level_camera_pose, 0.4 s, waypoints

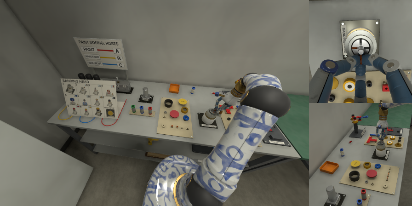R 442 553 456, -21 98 4, 63 10 77, 0, tips 0 -7 146, 8 4 146, -5 3 146. Base. Head 9 47. Camera 1563, 0 73 68, 100 0 0
R610638364479598504563510577000t500500500i500500500m500500500 B500500500 E500500

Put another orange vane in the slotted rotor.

R610639364486599503563506577000t500508496i491492494m506497497 E499499
